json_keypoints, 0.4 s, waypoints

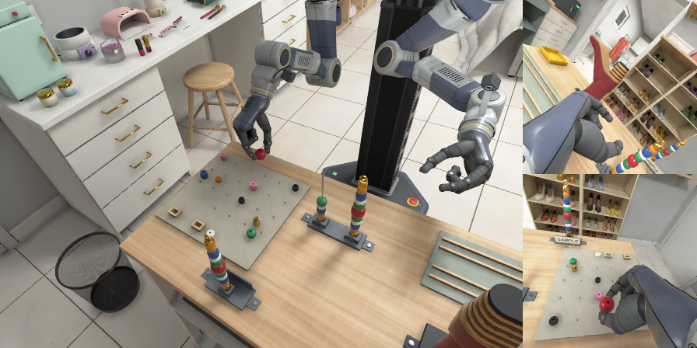R 501 -159 97, 16 34 -93, 91 -42 0, 11, tips 15 28 124, 15 65 126, 6 44 64, -10 41 58, -22 41 53. L 473 234 175, 78 -60 -18, -61 -79 0, 21, tips 16 -21 125, 15 -72 125, 7 -44 74, -10 -40 66, -22 -39 60. Base. Camera 992 237 652, -55 -45 -71, -55 83 -9
{"right": {"points": [481.8, -199.6, 208.6, 486.7, -152.2, 97.3, 515.0, -165.3, 97.4], "thumb": [15.0, 28.1, 124.3], "index": [15.3, 64.8, 125.7], "middle": [6.4, 43.8, 64.5], "ring": [-10.1, 40.8, 58.1], "little": [-21.6, 40.9, 52.8]}, "left": {"points": [378.9, 306.1, 195.7, 460.2, 218.0, 174.6, 485.3, 250.9, 174.5], "thumb": [15.5, -21.3, 124.7], "index": [15.3, -71.6, 125.2], "middle": [6.7, -43.7, 73.6], "ring": [-10.0, -40.0, 66.2], "little": [-21.7, -38.9, 59.7]}, "base": [0.0, 0.0, 0.000]}

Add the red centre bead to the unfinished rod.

{"right": {"points": [501.4, -126.3, 262.5, 510.9, -81.4, 151.3, 529.1, -89.7, 151.2], "thumb": [15.0, 36.1, 122.3], "index": [16.3, 56.5, 123.7], "middle": [6.4, 44.8, 64.8], "ring": [-10.0, 42.7, 57.2], "little": [-21.5, 40.8, 51.8]}, "left": {"points": [379.0, 306.6, 195.5, 460.2, 218.4, 174.3, 485.4, 251.4, 174.2], "thumb": [15.7, -20.6, 124.8], "index": [15.3, -71.5, 125.2], "middle": [6.6, -43.6, 73.3], "ring": [-10.1, -40.0, 65.7], "little": [-21.5, -38.8, 59.7]}}
